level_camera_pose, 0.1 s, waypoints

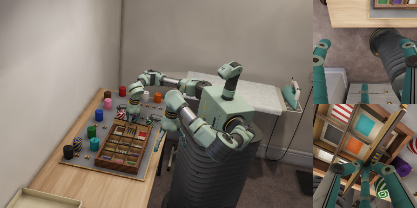R -45 1088 1450, -6 100 1, 19 0 98, 0, tips 0 -11 146, 4 4 146, -5 4 145. L 142 888 1057, 0 100 0, -33 0 95, 142, tips 0 82 147, 71 -41 147, -71 -41 147. Base. Camera 2014, 6 54 84, 99 -10 0
R489772612494600501519500598000t500500500i500500500m500500500 L536722514500600500467500595142t500500500i500500500m500500500 B500500500

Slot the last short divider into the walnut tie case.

R489775613494600501519500598032t500527482i470481471m529482473
